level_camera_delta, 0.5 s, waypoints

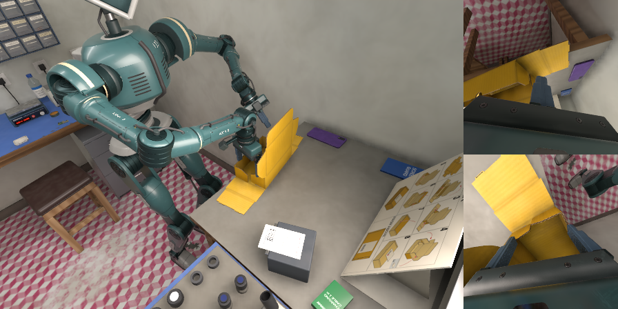R -18 655 695, -1 100 2, -58 -3 82, 102. L 77 642 925, 48 79 -37, 86 -34 38, 0. Base. Camera 729, -8 65 76, 99 12 0

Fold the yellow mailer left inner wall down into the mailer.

R499512497499499501499 L502546551472467509500 B500500500
